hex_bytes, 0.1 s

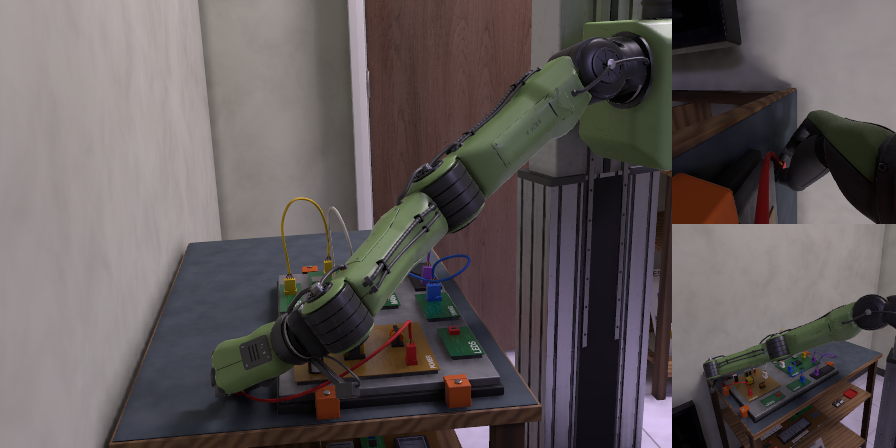R -159 478 902, -25 64 73, -94 2 -34, 2, tips 15 34 124, 16 58 125, 7 43 70, -10 40 62. Base. Camera 1271, -1 27 96, 100 5 0

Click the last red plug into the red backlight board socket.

7F48027F88037F07FFFFF7F780D7F48008008008008008008008077EF800800800
